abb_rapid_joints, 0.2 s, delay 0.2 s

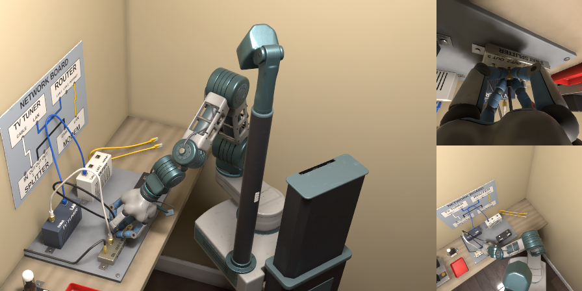R joints -2 -111 9 129 26 15 -11, 210 424 62, 24 52 -82, -40 82 41, 12, tips 0 -16 156, 16 0 156, 0 15 156, -16 0 157. Torso joints 552. Base. Camera -910 912 1312, 64 -47 -61, -55 -83 7
MoveAbsJ [-1.6,-110.7,9.0,128.5,26.1,15.1,-10.9], vmax, fine, tool0;
g_MoveTo 12.3;
Set_thumb [0.0,-16.0,156.1];
Set_index [15.9,0.0,156.5];
Set_middle [0.0,15.3,156.3];
Set_ring [-16.1,0.0,157.0];
Set_torso [552.3];
Set_base [0.0,0.0,0.0];

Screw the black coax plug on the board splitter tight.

MoveAbsJ [-15.0,-109.7,22.9,111.2,49.3,40.8,19.7], vmax, fine, tool0;
g_MoveTo 0.3;
Set_thumb [0.0,-2.5,149.1];
Set_index [-5.3,0.0,143.8];
Set_middle [0.0,-5.2,144.1];
Set_ring [6.6,0.0,143.7];
Set_base [-0.1,0.0,0.0];
